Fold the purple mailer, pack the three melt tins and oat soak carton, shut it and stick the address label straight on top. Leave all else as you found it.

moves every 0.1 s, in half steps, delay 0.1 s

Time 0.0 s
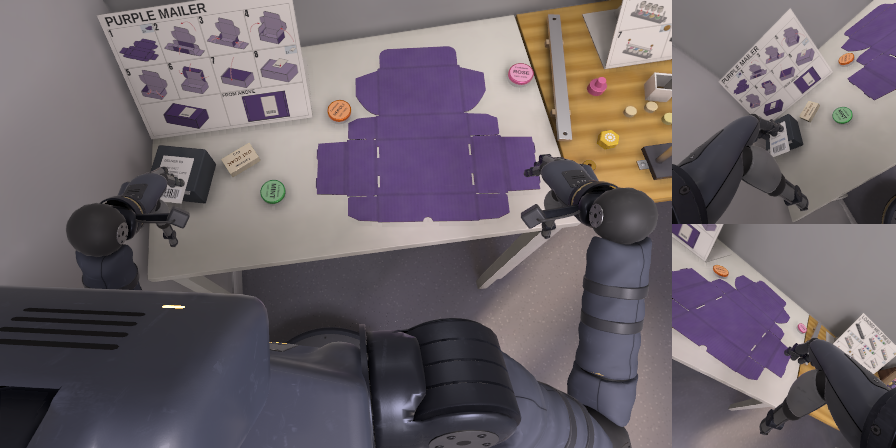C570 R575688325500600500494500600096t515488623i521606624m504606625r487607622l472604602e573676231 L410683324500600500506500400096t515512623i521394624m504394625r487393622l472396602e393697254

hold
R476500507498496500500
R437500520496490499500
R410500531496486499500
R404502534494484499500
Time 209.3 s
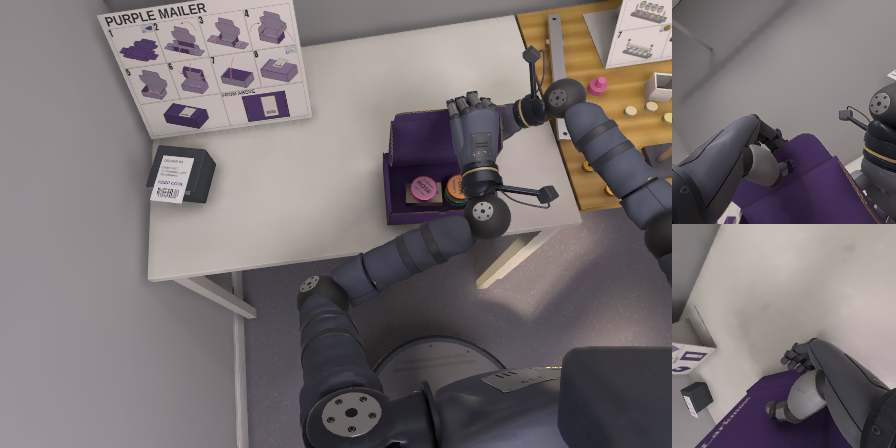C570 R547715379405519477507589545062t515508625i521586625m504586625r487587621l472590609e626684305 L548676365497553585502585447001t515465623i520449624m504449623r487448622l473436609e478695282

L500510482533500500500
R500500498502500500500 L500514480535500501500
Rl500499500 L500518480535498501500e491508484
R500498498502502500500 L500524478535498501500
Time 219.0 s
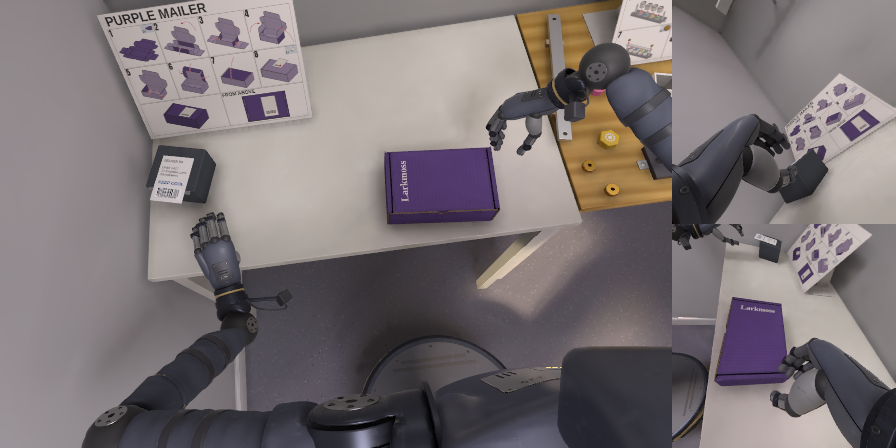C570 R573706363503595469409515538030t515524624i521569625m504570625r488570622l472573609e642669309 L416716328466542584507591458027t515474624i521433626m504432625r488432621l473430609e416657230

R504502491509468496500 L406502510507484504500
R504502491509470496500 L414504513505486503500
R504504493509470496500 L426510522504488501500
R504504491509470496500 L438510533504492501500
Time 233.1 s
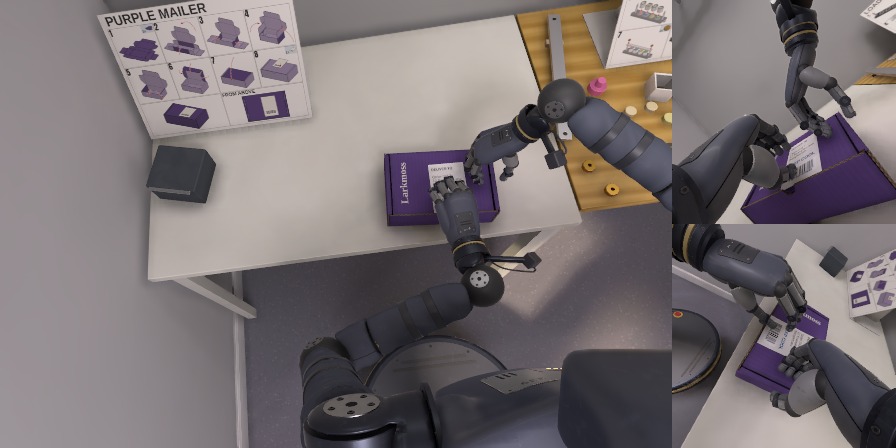C570 R565717352518597486402519503031t515524624i521570625m504569625r487571621l472573609e638673308 L542714340491579561509561422021t515471624i521436626m504435625r487435622l472433609e476708258

L500514502496504497500e489496504
L500520500e494498501
L499516504
Rm500505502r501501501 L498514508
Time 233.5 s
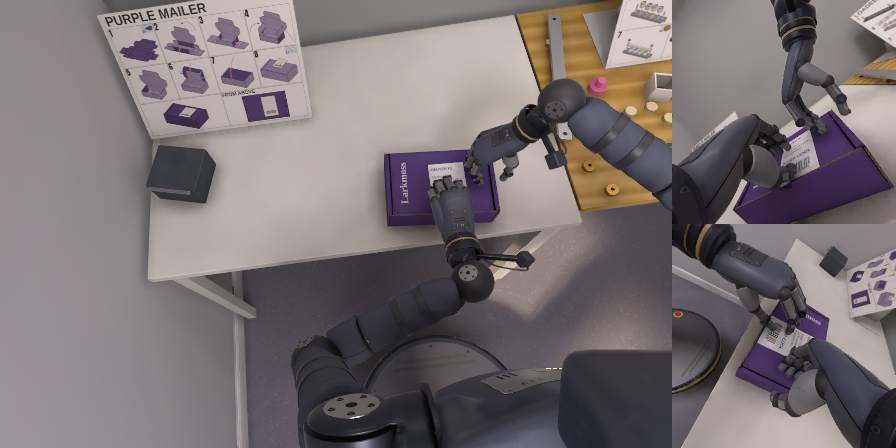C570 R565717352518597486402519503031t515524624i521570625m504569625r487571621l472573609e638673308 L542717340495581559508559420017t515468624i521436626m504435625r487435622l472433609e474707258

L498510510t500505501
Rm500505503 Lt500507502
Lt500508502
Lt500509502
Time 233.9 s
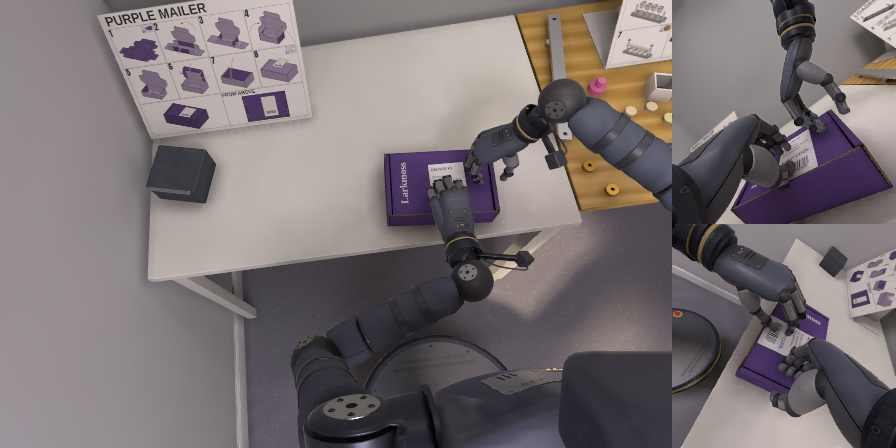C570 R565717352518597486402518503031t515524624i521570625m504569626r488571622l472573609e638673308 L542717341495581559508559420016t515467623i521436626m504435625r487435622l472433609e474707258

Rm500506502 Lt500510502
L498510502t500511502
Rr499500500 L499510496
L500510492t499512502
Rm500507502 L500510488t499514503
R500502498 L500502492
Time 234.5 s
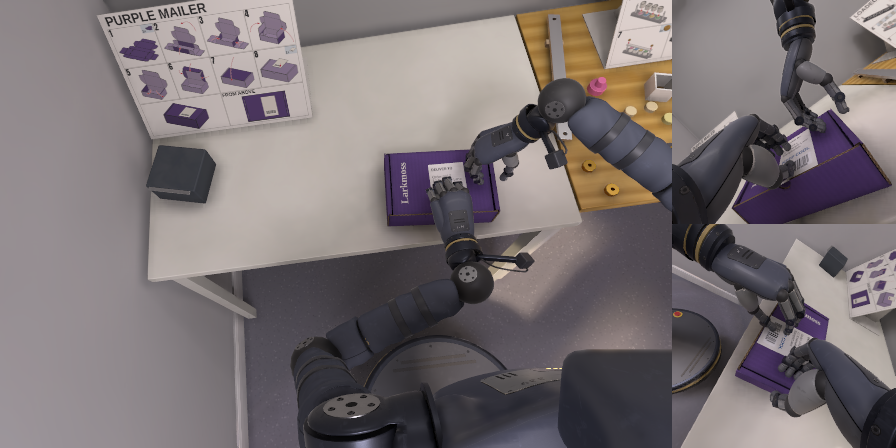C570 R565717352518597486402518503031t515524624i521570625m504569625r487571622l472573609e638673308 L542717340495580559508559420016t516466623i521436626m504435625r487435622l472433609e474707258

R498490498r500500499 L498486498t499516503
R487484491 L489480506500500502500
R475486483m500501500 L472482509504502501500t499510501
R466492475m500496498 L453486511510504500500t499504500
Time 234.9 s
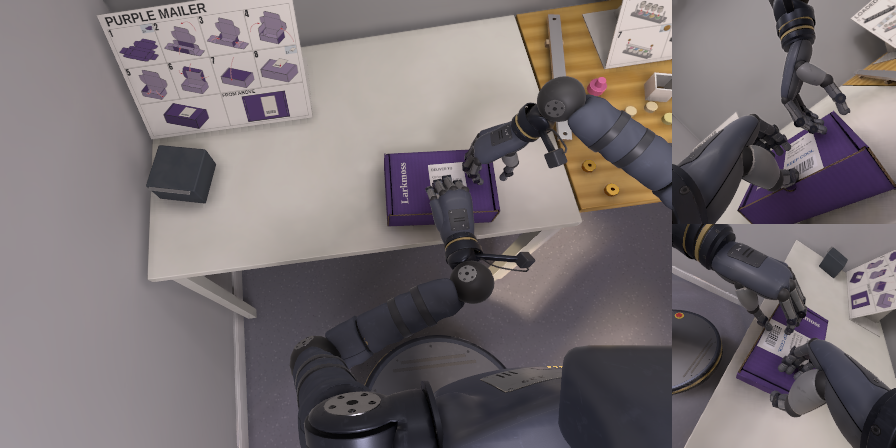C570 R564715351518597486402519503034t515524624i521570625m504576627r487571621l472573609e638672309 L541714340494580559507559420030t515480626i521436626m504435625r487435622l472433609e474707258

R463496470m500495498 L438492512512506500500t500493499e431476490
R461500470m500496499r500500501 L430498515514506501500t500490499e423470487
R461502472 L427500516514506501500t501491499e424468481
R461502472m500499500 L434502513512506500500t500495499e433470476
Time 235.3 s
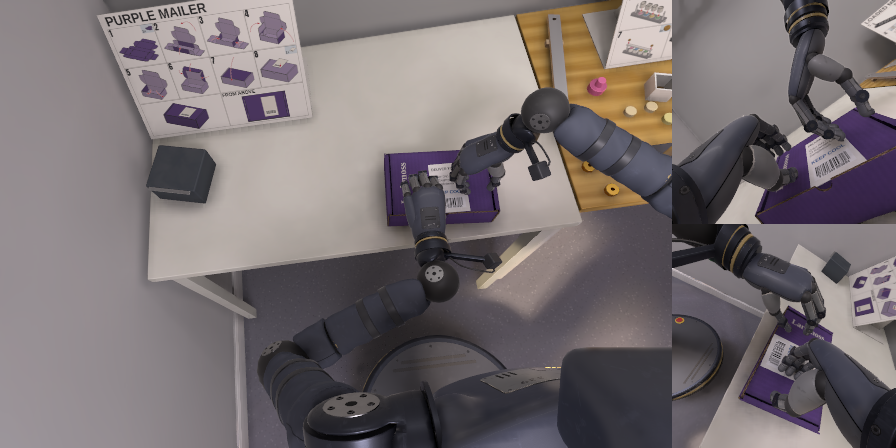C570 R556714344519597486402519503032t515524624i521570625m504571625r487571622l472573609e635674309 L528713343497575566504567425024t515475625i521436626m504435625r487435622l472433609e460703256

R463502472 L443506511510506500500e445472479
R472506478 L458512508508504502500
R484514487 L477516504506502501500
R495520495 L491520502
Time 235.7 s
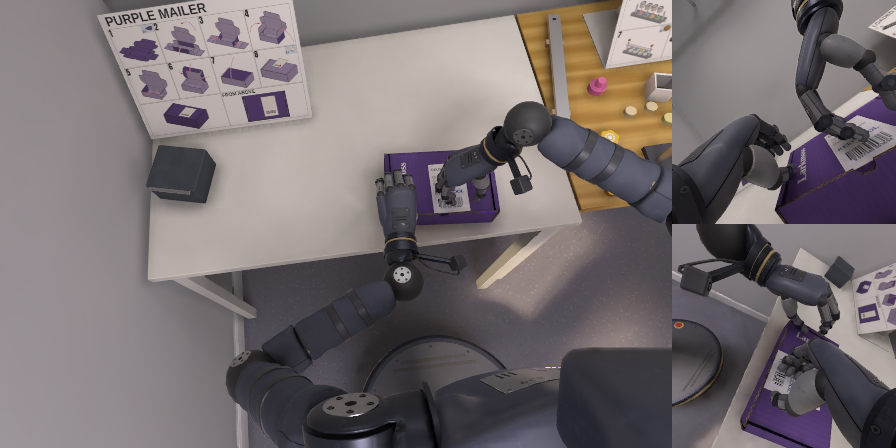C570 R548716339519597486402520503031t515524624i521570625m504570625r487571622l472573609e631676309 L516714345499570572500572430021t515471625i521436626m504435625r487435622l472433609e448697251

R498524498 L498522502
R500520508 L500516500
R502516523r500501500 L500512500
R503514537r500503501 Lt500505501
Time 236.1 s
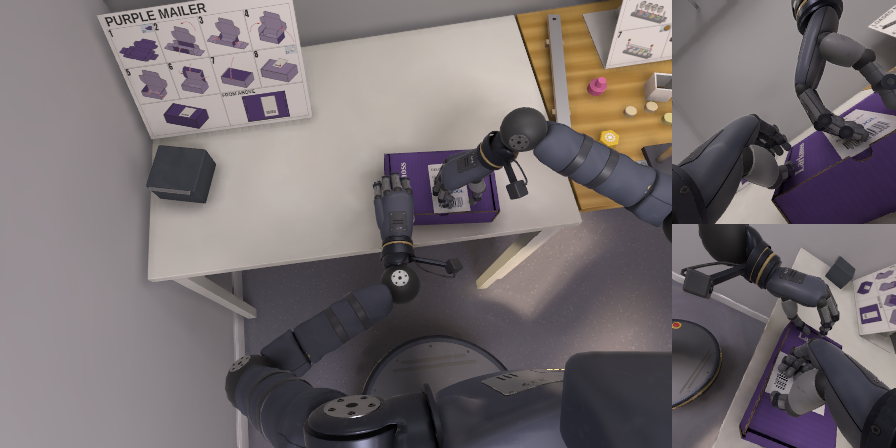C570 R548718340518597486402518503029t515524624i521570625m504567624r488567621l472573609e630676309 L516717345499569573501573431016t515466623i521436626m504435625r487435622l472433609e448697250

R504514542m499504502 Lt500507502
R504512542498500498500m499505503r499505501 Lt500508502
R504512544m499506503r499506502 Lt500509502
R504514544m499507503 Lt500510502
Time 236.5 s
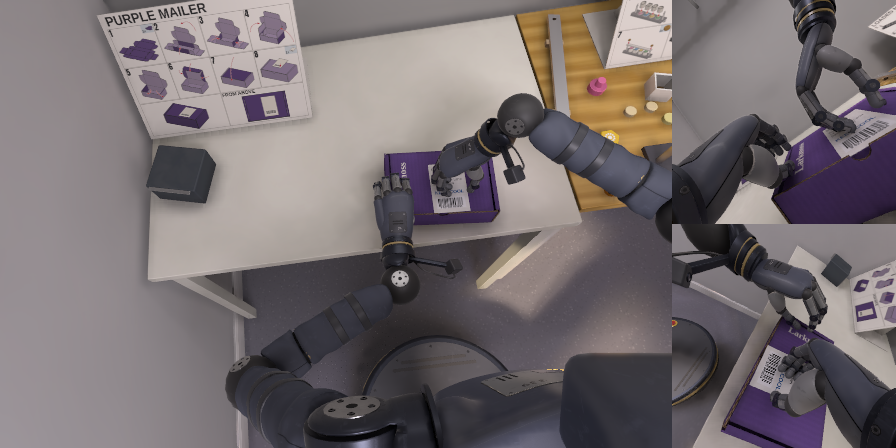C570 R547718348518597486402518502029t515524624i521569625m504566624r488568621l472573609e626675312 L516717345499569573501573431016t515466623i521436626m504435625r487435622l472433609e448697249

R504514544i500501501m499508503r499506502 Lt500511502
R504514544m499509503 Lt500512502
R504514544m499509503r498507502 Lt500513502
R504516533i500501500m499509503 Lt500513502
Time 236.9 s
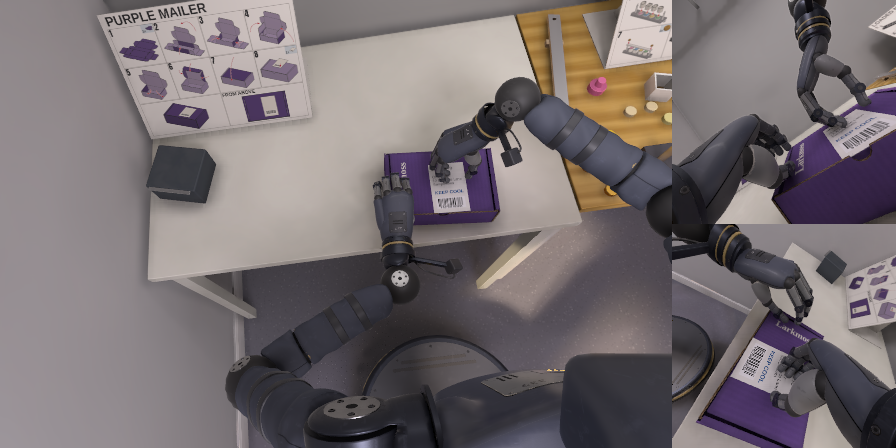C570 R547717355518598486402518502030t515524624i521570626m504568624r488569621l472573609e622672314 L516717345499569573501573431017t515467624i521436626m504435625r487435622l472433609e448697250

R506516522m499509503 Lt500514502
Rr499506502 Lt500514502
Rm499509504 Lt500515502
Rm499509504 Lt500515502
R507504505t500492500i500507500m499519503r499512501l500508500 L500500500500500500500t500525501i500491500m500492500r500491500l500492500
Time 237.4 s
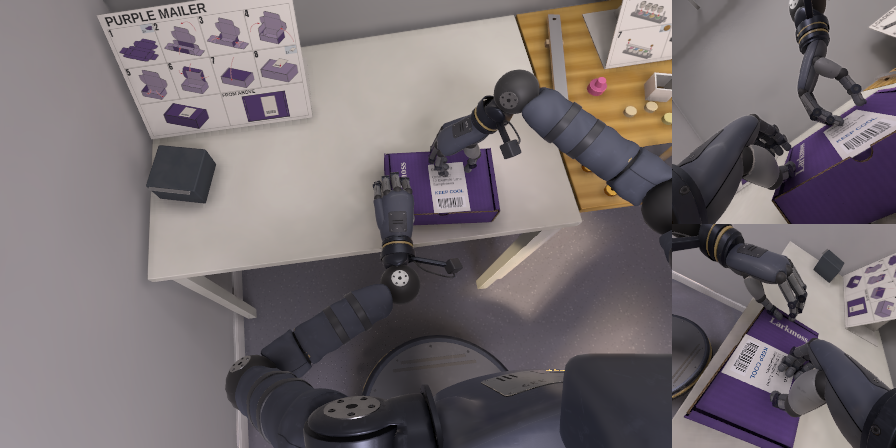C570 R547717357517598487402518502031t515524624i521570626m504569625r487571622l472573609e621672315 L516716345499569573501573431018t515468624i521436626m504435625r487435622l472433609e448697250

R511480506t500485500i500514500m499522502r499518501l501511500 L501484496504500499500t501530500i500488500m500489500r500490500l500489500
R523462498500504500500t500493500i500506500r499513500l500506500 L494472491506500501500t500526500i500493500m500493500r500493500l500493500
R542458486505510505500t500490500i500509500m500514499r501508499l500509500 L484468480504502501500t500529498i500490500m500489500r500489500l501492500
R562462474509516508500t500486500i500514500m501509498r501510499l500513498 L473470474502504500500t499520498i500493500m500493500r500492500l501493500e460472486
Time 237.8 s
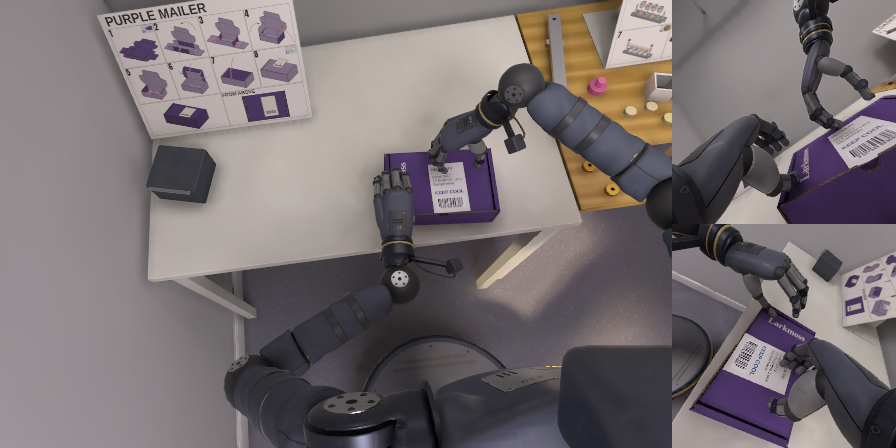C570 R549713358518597486402518503056t515513625i521581626m503589627r486586623l473582609e623671315 L516713345499566575501575434046t516487624i521426626m504426625r487426622l472423609e447697249

R576468468510518510500t500485500i500515500m501505499l500513497 L463472470500504500500t500520496i500486500m500486500r500486500l501489500e451462482
R582474467510520512500 L455476471496506501500t500510499i500483500m500484500r500484500l500486497
R584476468510522512500l500503499e606492438 L447482467494506501500t499499501
R582476465512522511500 L444482466494506501500t499491503l500493497
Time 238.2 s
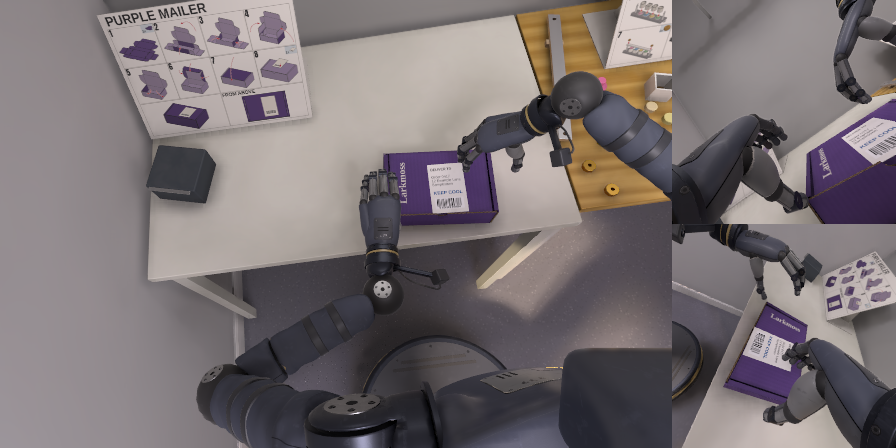C570 R566705351508599493402509520082t515499625i521595626m504596626r487596622l472596607e650671302 L507706338502567574498574433090t516513622i521408626m504409626r487408622l473409608e434686242

R582474465512520511500 L444482464492506500500t499490502
R565480472509516508500 L457486471494506499500l499495498
R531492488503508505500 L478494487
L494500499
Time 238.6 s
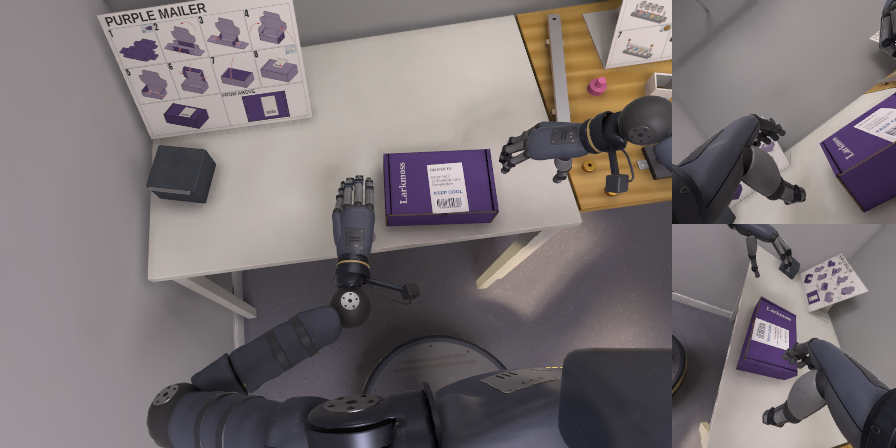C570 R581700345500600501406500533083t515498625i521595626m504596626r487596622l472596606e665668290 L497703331505570571495571430083t515503624i521404626m504405625r487404622l473405607e425675236

R497502504
hold
hold
hold
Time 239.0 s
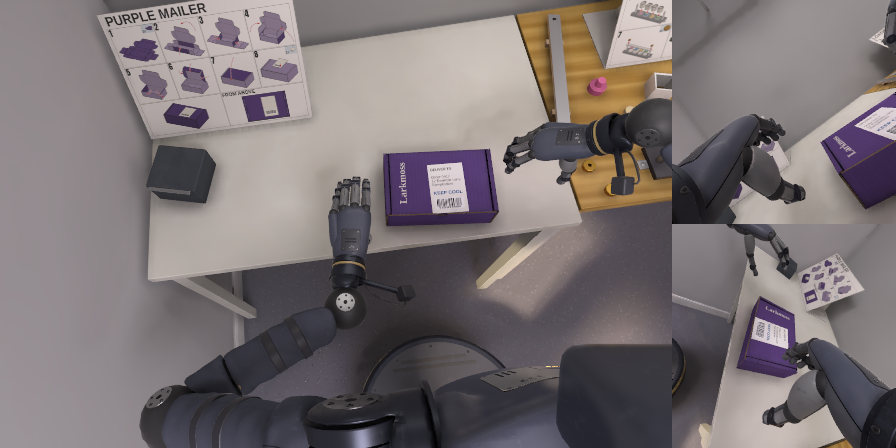C570 R581701345500600500406500533083t515498625i521595626m504596626r487596622l472596606e665668291 L496703331505571571495571430083t515502624i521404626m504405625r487404622l473404607e425675236

hold
hold
hold
hold
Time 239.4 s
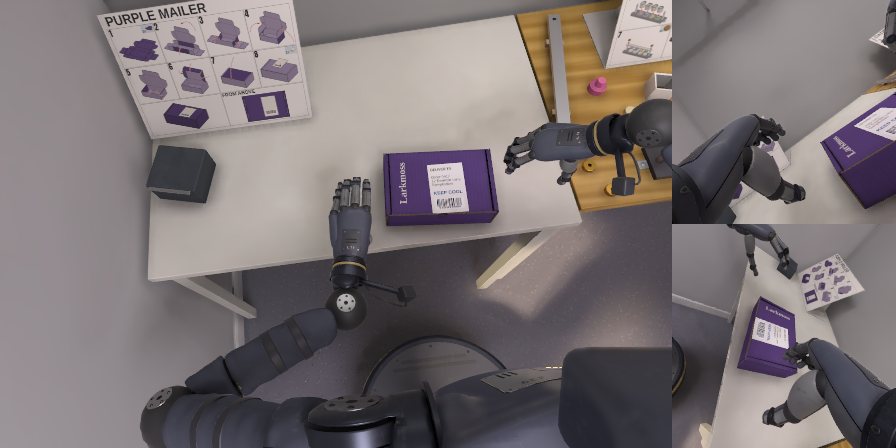C570 R581701345500600500406500533083t515498625i521595626m504596626r487596622l472596606e665668291 L496703331505570571495571430083t515502624i521404626m504405625r487404622l473404607e425675236

hold
hold
hold
hold
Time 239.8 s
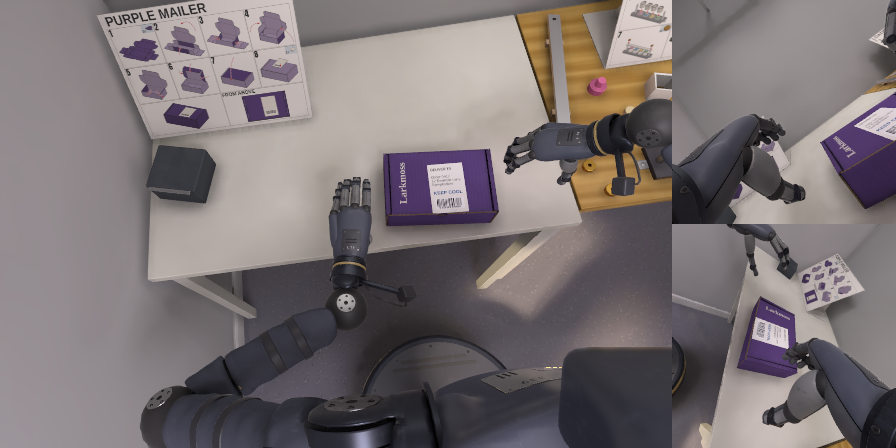C570 R581701345500600500406500533083t515498625i521595626m504596626r487596622l472596606e665668291 L496703331505570571495571430083t515502624i521404626m504405625r487404622l473404607e425675237

hold
hold
hold
hold
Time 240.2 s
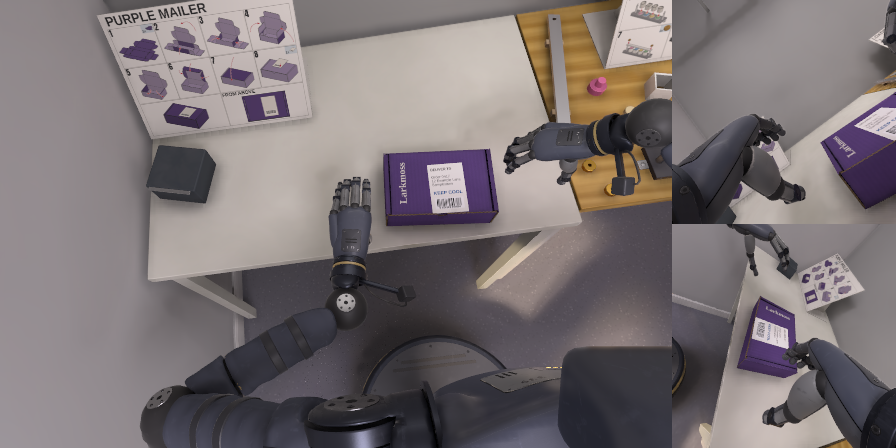C570 R581701345500600500406500533083t515498625i521595626m504596626r487596622l472596606e665668291 L496703331505570571495571430083t515502624i521404626m504405625r487404622l473404607e425675237

done
